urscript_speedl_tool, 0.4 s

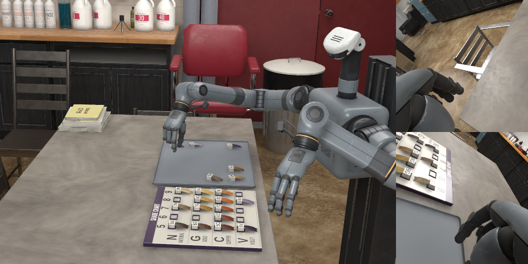R -67 773 1955, -1 100 -5, -47 -5 -88, 23, tips 17 19 124, 26 73 124, 6 44 75, -13 40 67. L 237 631 1242, 0 100 0, 54 0 84, 96, tips 17 13 122, 29 -106 123, 6 -107 125, -18 -107 121. Base. Camera 1633, 1 34 94, 100 -2 0

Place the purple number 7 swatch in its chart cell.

speedl(in_tool([-0.139, -0.194, -0.001, 0.01, 0.00, 0.07]), a=5) # right
rq_move(195) # right
set_thumb([0.000, 0.000, 0.000]) # right
set_index([0.000, 0.000, 0.000]) # right
set_middle([0.000, 0.000, 0.000]) # right
set_ring([0.000, 0.000, 0.000]) # right
speedl(in_tool([0.000, 0.000, 0.000, 0.00, 0.00, 0.00]), a=5) # left
rq_move(0) # left
set_thumb([0.000, 0.000, 0.000]) # left
set_index([0.000, 0.000, 0.000]) # left
set_middle([0.000, 0.000, 0.000]) # left
set_ring([0.000, 0.000, 0.000]) # left
set_base([0.000, 0.000, 0.000])
